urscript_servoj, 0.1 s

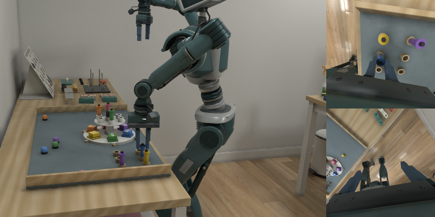R joints 139 42 -109 106 -52 96 -120, 378 -174 389, 0 0 -100, 0 -100 0, 110. L joints 58 132 -101 125 -91 49 -72, 104 528 71, 0 0 -100, 89 46 0, 22. Torso joints 402. Base. Camera -329 1688 557, 29 -92 -27, -95 -31 4
servoj([2.4209, 0.7344, -1.8992, 1.8494, -0.9123, 1.6712, -2.0986]) # right
rq_move(0) # right
servoj([1.0119, 2.3063, -1.7670, 2.1741, -1.5963, 0.8549, -1.2548]) # left
rq_move(203) # left
set_torso([0.402])
set_base([0.000, 0.000, 0.0000])

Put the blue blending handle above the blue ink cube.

servoj([1.0102, 2.3134, -1.7575, 2.1779, -1.5887, 0.8618, -1.2595]) # left
rq_move(224) # left
